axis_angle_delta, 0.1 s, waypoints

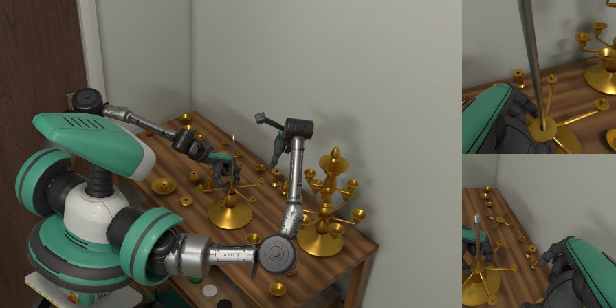R 517 -271 308, -9 24 -97, 92 40 1, 38, tips 15 11 125, 15 83 125, 6 44 74, -10 40 66, -21 39 60. L 508 -125 128, -10 -49 -87, -98 21 -1, 21, tips 17 -21 124, 15 -68 125, 7 -45 62, -10 -43 56, -22 -42 51. Base. Camera -659 -928 1336, 65 45 -61, 59 -81 4

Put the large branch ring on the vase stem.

right position: 0.1 -0.1 0.1; rotation: 0.76 0.19 -0.62 0.4; gripper: 3.7; thumb: 0.0 0.0 0.0; index: 0.0 0.0 0.0; middle: 0.1 0.0 0.0; ring: 0.0 0.0 0.0; little: 0.0 -0.1 0.0
left position: 0.1 0.1 -0.8; rotation: -0.02 -0.58 0.81 0.1; gripper: 0.7; thumb: 0.0 -0.9 -0.2; index: 0.1 0.9 -0.2; middle: 0.0 0.0 0.0; ring: 0.0 0.0 0.0; little: 0.1 0.1 0.1
base: 0.0 0.0 0.0
